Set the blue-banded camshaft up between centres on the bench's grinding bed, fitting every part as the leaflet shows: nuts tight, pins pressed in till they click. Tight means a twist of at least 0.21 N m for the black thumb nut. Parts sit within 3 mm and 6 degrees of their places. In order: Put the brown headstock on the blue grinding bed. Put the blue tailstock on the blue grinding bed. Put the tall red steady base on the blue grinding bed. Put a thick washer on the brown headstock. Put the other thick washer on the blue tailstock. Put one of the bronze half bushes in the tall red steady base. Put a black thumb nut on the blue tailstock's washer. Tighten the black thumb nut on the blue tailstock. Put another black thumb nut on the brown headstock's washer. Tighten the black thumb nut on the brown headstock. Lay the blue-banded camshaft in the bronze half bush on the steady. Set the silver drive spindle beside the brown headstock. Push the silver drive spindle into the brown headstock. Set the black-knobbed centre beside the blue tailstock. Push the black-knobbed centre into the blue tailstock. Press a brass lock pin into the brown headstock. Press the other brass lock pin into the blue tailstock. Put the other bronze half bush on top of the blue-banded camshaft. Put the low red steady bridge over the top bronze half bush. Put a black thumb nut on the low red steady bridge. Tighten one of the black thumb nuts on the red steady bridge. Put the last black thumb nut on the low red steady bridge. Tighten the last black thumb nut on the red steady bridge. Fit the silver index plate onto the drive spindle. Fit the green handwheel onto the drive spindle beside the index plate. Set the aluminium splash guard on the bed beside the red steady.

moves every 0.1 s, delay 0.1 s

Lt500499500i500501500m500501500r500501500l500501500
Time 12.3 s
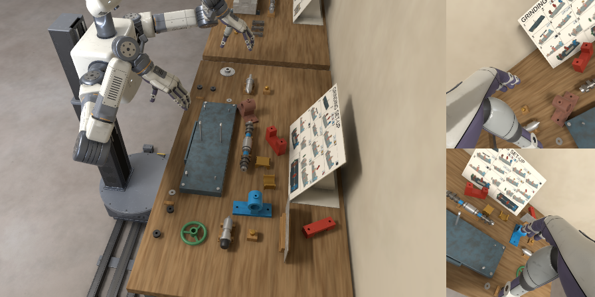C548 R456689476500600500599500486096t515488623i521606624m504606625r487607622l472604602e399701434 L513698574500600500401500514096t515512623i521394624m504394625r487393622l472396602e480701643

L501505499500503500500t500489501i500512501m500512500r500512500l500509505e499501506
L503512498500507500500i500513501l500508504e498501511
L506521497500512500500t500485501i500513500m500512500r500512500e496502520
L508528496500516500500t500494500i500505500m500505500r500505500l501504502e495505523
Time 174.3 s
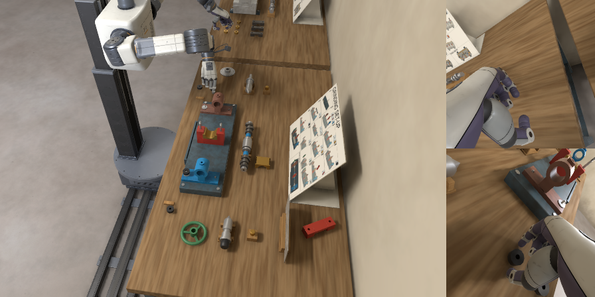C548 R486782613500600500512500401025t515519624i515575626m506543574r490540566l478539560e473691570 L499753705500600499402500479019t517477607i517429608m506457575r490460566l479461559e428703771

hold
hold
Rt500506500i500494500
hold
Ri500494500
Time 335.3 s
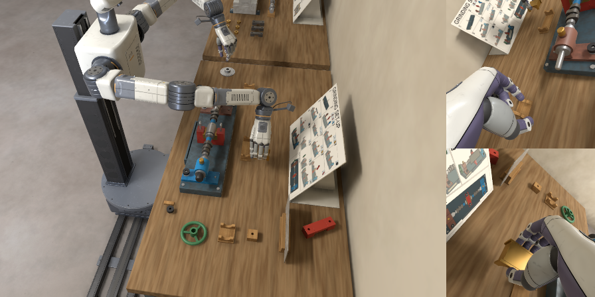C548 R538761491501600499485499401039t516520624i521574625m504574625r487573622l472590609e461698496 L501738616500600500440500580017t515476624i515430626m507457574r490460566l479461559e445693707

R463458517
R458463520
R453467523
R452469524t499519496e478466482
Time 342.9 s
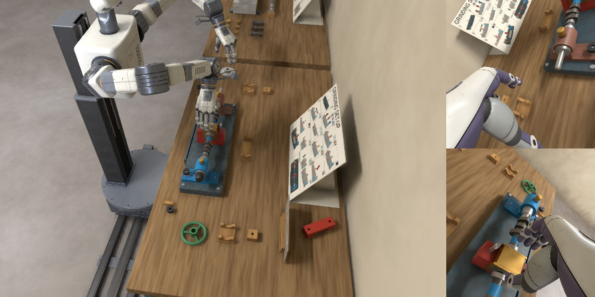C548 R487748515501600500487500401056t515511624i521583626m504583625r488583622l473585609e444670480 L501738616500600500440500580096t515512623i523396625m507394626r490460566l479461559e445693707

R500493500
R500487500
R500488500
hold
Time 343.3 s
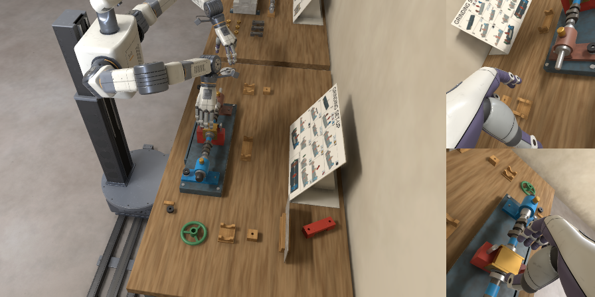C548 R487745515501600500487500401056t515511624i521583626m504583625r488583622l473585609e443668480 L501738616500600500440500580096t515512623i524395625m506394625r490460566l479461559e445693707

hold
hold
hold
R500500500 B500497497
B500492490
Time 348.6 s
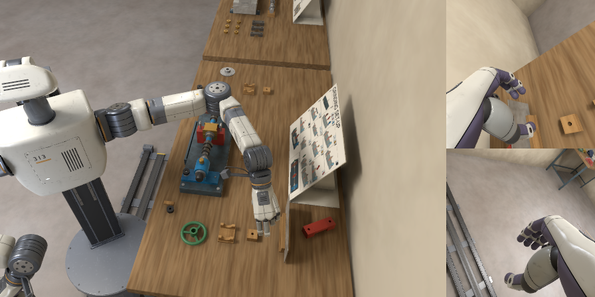C548 R364745329501600499411500454056t515511624i521583626m504583625r488583622l473585609e310668346 L536749399515599504489498599050t515485624i523421625m506420625r490460566l478461560e495703496

L556507515500491496500
L556507515500491496500
L557508516500491496500e504496483
L556508515500492496500
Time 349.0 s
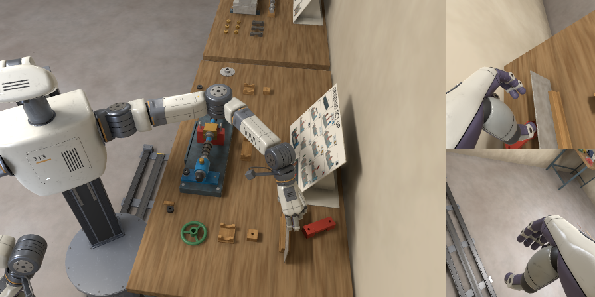C548 R364745329501600499411500454056t515511624i521583626m504583625r488583622l473585609e310668346 L558752405518598506477498597050t515485624i523421625m506420625r490460566l478461560e496703491

L556508515500492496500
L552515514500492496500
L546522512500492497500
L533530508500495497500
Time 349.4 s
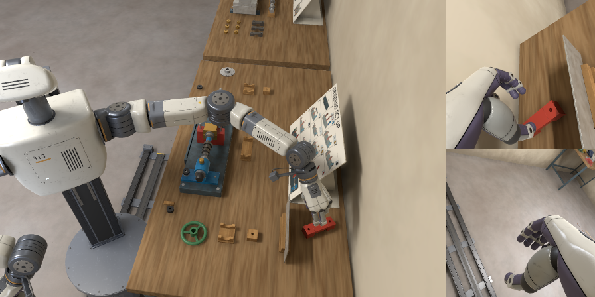C548 R364745329501600499411500454056t515511624i521583626m504583625r488583622l473585609e310668346 L578757411521597508466500594050t515485624i523421625m506420625r490460566l478461560e498704480

L521535505501497498500
L510533502
L504527501500499499500
L501515500
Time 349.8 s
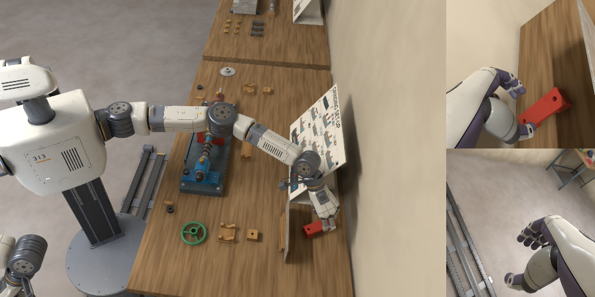C548 R364745329501600499411500454056t515511624i521583626m504583625r488583622l473585609e310668346 L584769412522597509464499593050t515485624i523421625m506420625r490460566l478461560e498709473

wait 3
L500500500
hold
L500501501
hold
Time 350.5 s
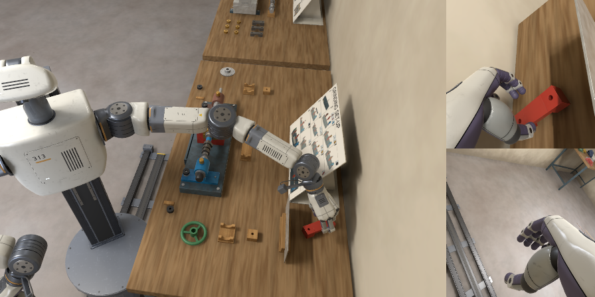C548 R364745329501600499411500454056t515511624i521583626m504583625r488583622l473585609e310668346 L584770412523597509464500593050t515485624i523421625m506420625r490460566l478461560e498710473

L500500501
hold
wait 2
L500508500
L500517500
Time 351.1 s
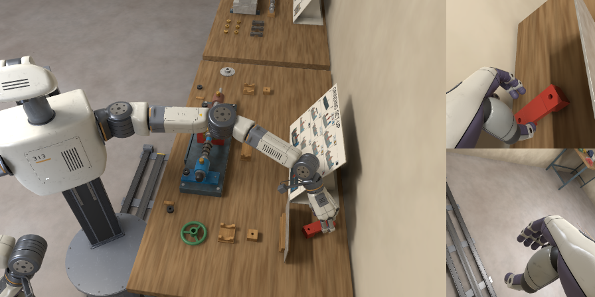C548 R364745329501600499411500454056t515511624i521583626m504583625r488583622l473585609e310668346 L584771413523597509463500593050t515485624i523421625m506420625r490460566l478461560e498710473

L500521500
L501518500
L500510500
L500504500
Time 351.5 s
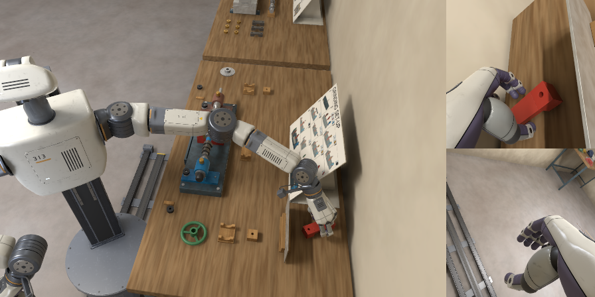C548 R364745329501600499411500454056t515511624i521583626m504583625r488583622l473585609e310668346 L584778412523597509464500593050t515485624i523421625m506420625r490460566l478461560e498714472

hold
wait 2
Lt500495500i500504500m500505500
hold
Li500504500
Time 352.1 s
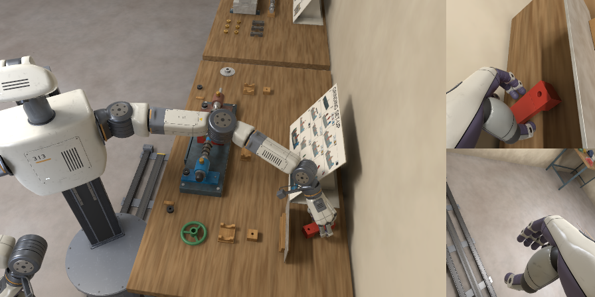C548 R364745329501600499411500454056t515511624i521583626m504583625r488583622l473585609e310668346 L584778412523597509464500593043t515482624i523424625m506424625r490460566l478461560e498714472

Lt500496500i500504500m500505500
Li500504500
Lt500497500i500504500m500505500
Lt500497500i500504500m500504500
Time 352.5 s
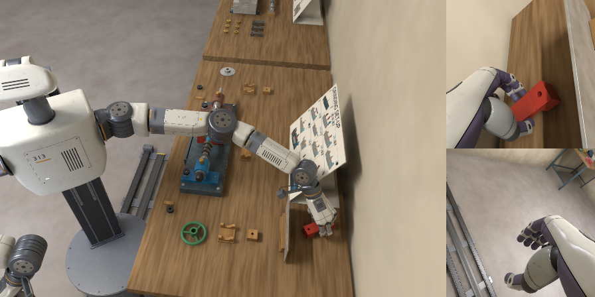C548 R364745329501600499411500454056t515511624i521583626m504583625r488583622l473585609e310668346 L584778412523597509464500593035t515479624i523428625m506429625r490460566l478461560e498714472

Lt500497500i500504500m500504500
Lt500501500i500504500m500499500
Lt500497499i500501500m500502499
Lt501487497i500504499m500506498r500500497l501500498
Lt501478495i499508498m500510497l501500497
Lt502478494i499509497m500510496r500500497
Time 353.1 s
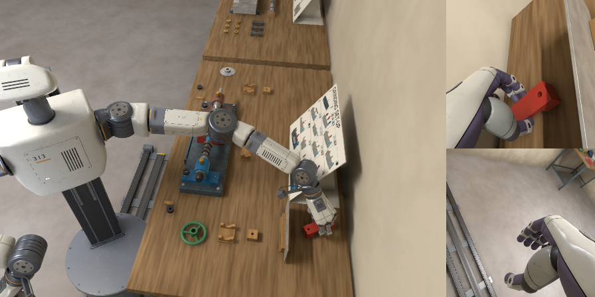C548 R364745329501600499411500454056t515511624i521583626m504583625r488583622l473585609e310668346 L584778413523597509464500593031t516477624i524431625m506431625r490460565l479461559e498714472

Lt502478494i499510497m500511496r500500497l501500497
Li499511497m500512496r500500497
Lr500500497l501500498
Lr500500497l500500498
L500498500
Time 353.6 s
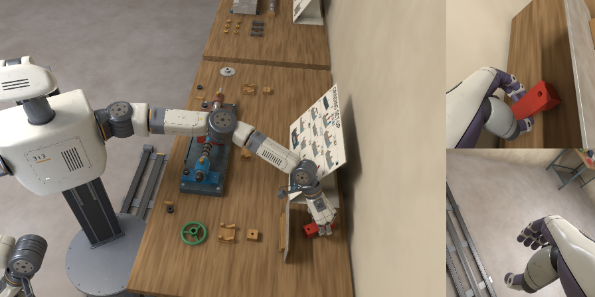C548 R364745329501600499411500454056t515511624i521583626m504583625r488583622l473585609e310668346 L584778413523597509463500593030t516476624i524431625m507431625r490460560l479461555e498714472

L500488500r500499497l500500498e500490503
L499475500
L496460500500501500500
L490451500500503500500r499499499l500499499
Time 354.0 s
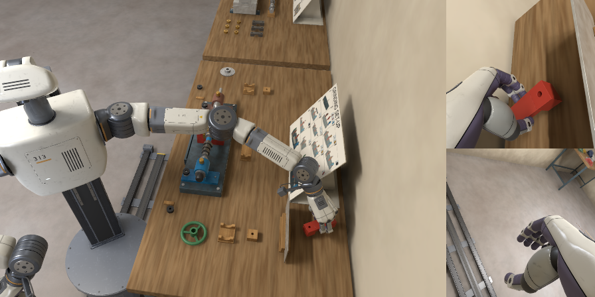C548 R364745329501600499411500454056t515511624i521583626m504583625r488583622l473585609e310668346 L584770412523597509464500593030t516476624i524431625m507432625r490459558l479461553e498709474

L482448499500505500500
L474450499500508500500
L464458498500511500500r500499499l500499499
L456466498500514500500
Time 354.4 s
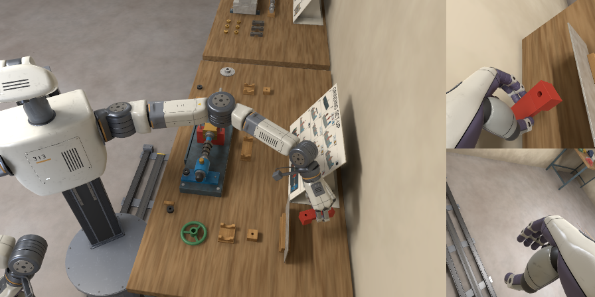C548 R364745329501600499411500454056t515511624i521583626m504583625r488583622l473585609e310668346 L575752412524597507473500596030t516476624i524432625m507432625r490458557l478460552e497703486

L449476498500516500500
L446483497500517501500
L443488497500519501500
L442491496500519501500
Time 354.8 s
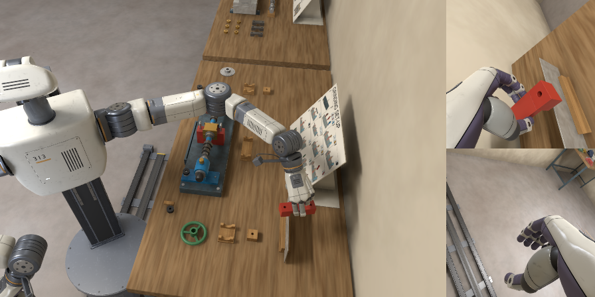C548 R364745329501600499411500454056t515511624i521583626m504583625r488583622l473585609e310668346 L554744411525597501495500600030t516476624i524432625m507432625r490458556l478459551e494704499

L442493497500519501500
L441494496500519501500
L441493497500519501500
L441494497500519501500
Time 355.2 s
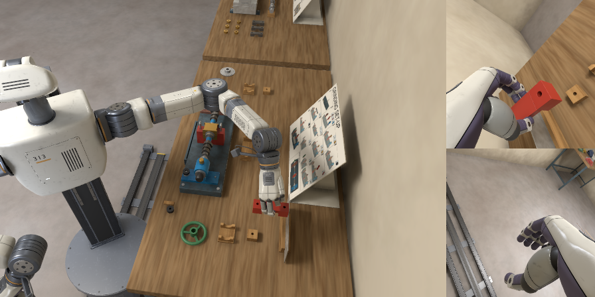C548 R364745329501600499411500454056t515511624i521583626m504583625r488583622l473585609e310668346 L532742409525597495520500598030t516476624i524432625m507432625r490458556l478459551e491706507

L441493497500519501500
L441494496501519501500
L443493496500519501500
L442494496500519502500
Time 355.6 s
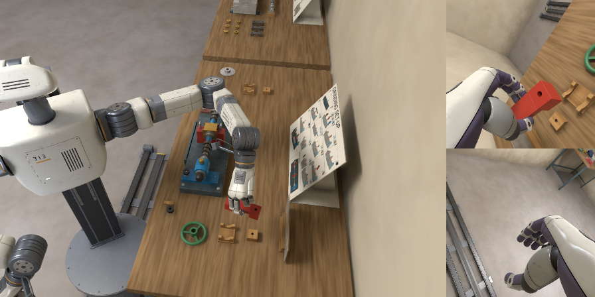C548 R364745329501600499411500454056t515511624i521583626m504583625r488583622l473585609e310668346 L509739408523597490544499590030t516476624i524432625m507432625r490458556l478459551e490707510

L443493497500518502500
L443493497501518501500
L446494497500518501500
L450494496500516501500
